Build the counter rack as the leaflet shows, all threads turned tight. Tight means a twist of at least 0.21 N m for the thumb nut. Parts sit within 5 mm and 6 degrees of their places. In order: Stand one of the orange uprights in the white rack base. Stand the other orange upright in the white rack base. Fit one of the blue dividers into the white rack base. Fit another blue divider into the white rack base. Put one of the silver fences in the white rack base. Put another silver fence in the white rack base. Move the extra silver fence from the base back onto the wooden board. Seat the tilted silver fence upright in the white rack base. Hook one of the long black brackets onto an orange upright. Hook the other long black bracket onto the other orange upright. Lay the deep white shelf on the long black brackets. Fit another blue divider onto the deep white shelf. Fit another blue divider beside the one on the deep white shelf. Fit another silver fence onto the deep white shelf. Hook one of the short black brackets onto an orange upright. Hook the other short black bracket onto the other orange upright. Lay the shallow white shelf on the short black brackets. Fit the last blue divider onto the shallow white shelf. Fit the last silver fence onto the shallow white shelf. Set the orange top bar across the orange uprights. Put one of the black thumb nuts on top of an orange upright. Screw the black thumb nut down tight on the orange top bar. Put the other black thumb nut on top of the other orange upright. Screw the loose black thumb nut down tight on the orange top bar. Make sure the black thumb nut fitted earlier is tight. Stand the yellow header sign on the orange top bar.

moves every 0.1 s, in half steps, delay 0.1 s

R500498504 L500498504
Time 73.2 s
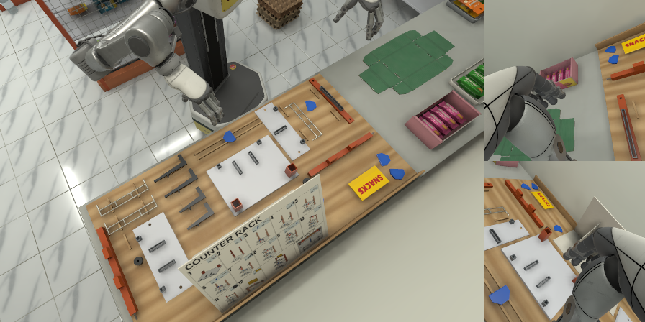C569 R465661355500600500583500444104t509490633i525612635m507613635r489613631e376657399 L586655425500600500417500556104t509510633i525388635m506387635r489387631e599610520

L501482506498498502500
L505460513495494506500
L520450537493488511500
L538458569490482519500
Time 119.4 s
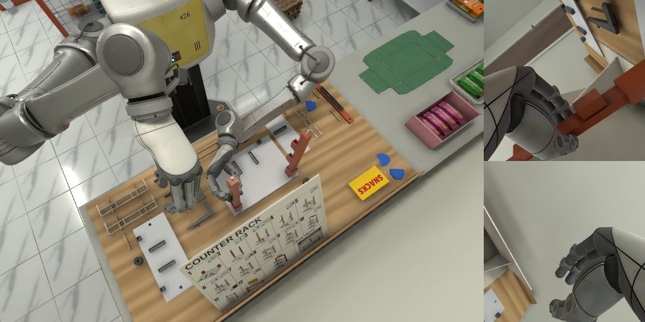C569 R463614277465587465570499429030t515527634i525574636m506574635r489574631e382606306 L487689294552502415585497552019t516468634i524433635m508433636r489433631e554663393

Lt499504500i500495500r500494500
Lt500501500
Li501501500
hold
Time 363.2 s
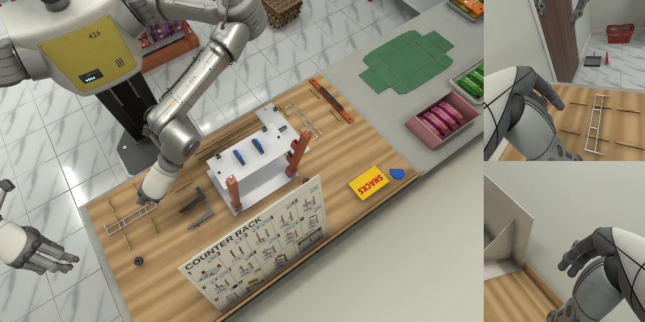C569 R388661251540589476576454454057t513514634i526587636m506588636r489544572e271603306 L424683297464592515542502591046t512491634i516407635m507453580r489456571e496611389

L424560457498540500500e447594413
L426562459498538500500e435588416
L428564464496536498500e428584423
L433564468496536498500e423582431
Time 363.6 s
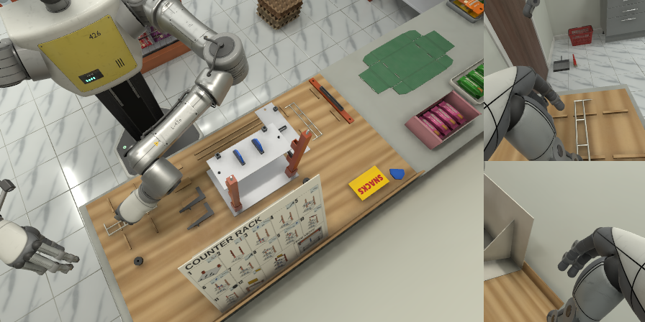C569 R388661251540589476576454454057t513514634i526587636m506588636r489544572e271603306 L408697288470592525566502575046t512491634i516407635m507453580r489456571e485630370

L446562476498530498500
L463556488498524500500
L480546498498514500500
L494532503
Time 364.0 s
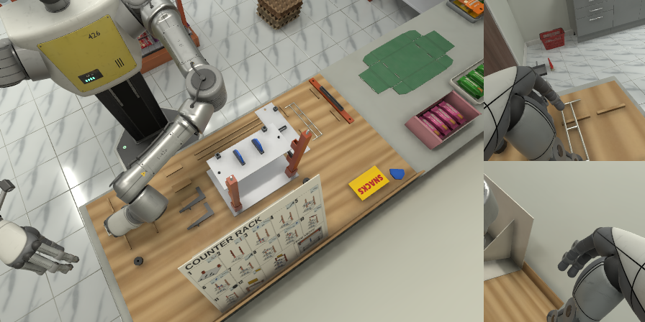C569 R388661251540589476576454454057t513514634i526587636m506588636r489544572e271602306 L398710283476592530580502559046t512491634i516407635m507453580r489456571e471645359

L499516506
hold
hold
hold
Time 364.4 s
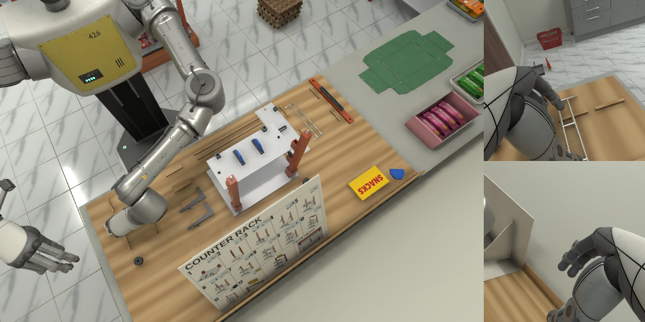C569 R389661252540589476576454454057t513514634i526587636m506588636r489544572e271602306 L397713284476593529581502559046t512491634i516407635m507453580r489456571e470649358

hold
L502498502
L504496504
hold
hold
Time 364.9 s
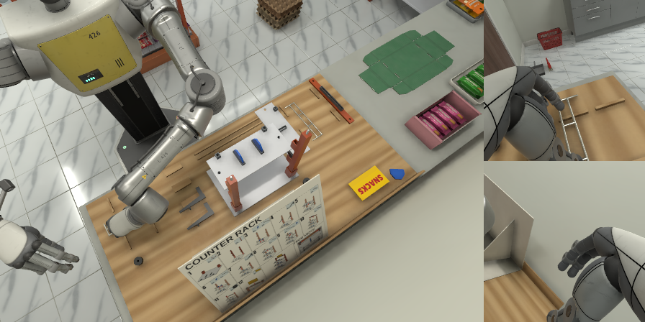C569 R388661251540589476576454454057t513514634i526587636m506588636r489544572e271602306 L398713283476593529581502559046t512491634i516407635m507453580r489456571e470648358

hold
L497512506
L495526507
L495532509500502498500e489518495
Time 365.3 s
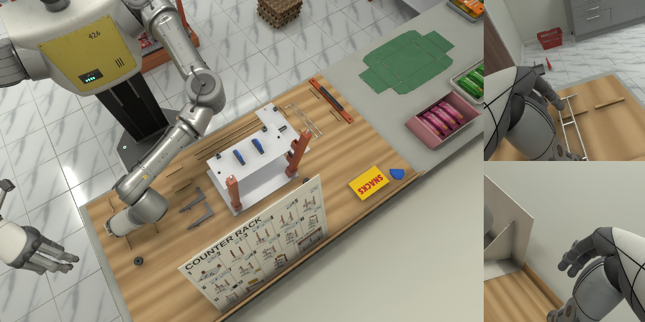C569 R388661252540589476576454454057t513514634i526587636m506588636r489544572e271602306 L398714284476593529581502559046t512491634i516407635m507453580r489456571e470649358

L495530507e487514494
L497524506
L500514502
L502506502
